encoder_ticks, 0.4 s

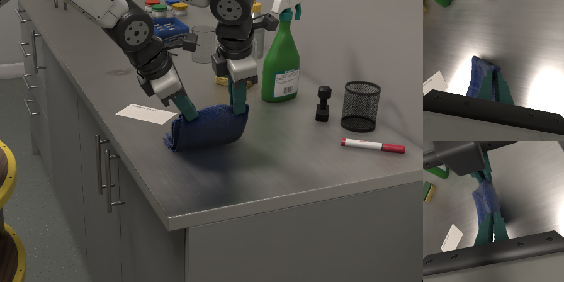R joints 15 26 34 115 -15 13 16, 640 30 1022, 45 42 -79, 23 -91 -35, 6. L joints -30 51 -23 61 -14 71 32, 741 57 1024, 12 36 -93, 24 -91 -33, 8. Camera 552 -1176 1526, 10 90 -43, 99 -10 3
2220,2338,2436,3355,1872,2197,2230,6,1707,2628,1790,2745,1884,2861,2412,8

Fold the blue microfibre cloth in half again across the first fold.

2546,2556,2668,3339,2010,2195,1955,5,1686,2749,1793,2630,1885,2899,2460,6
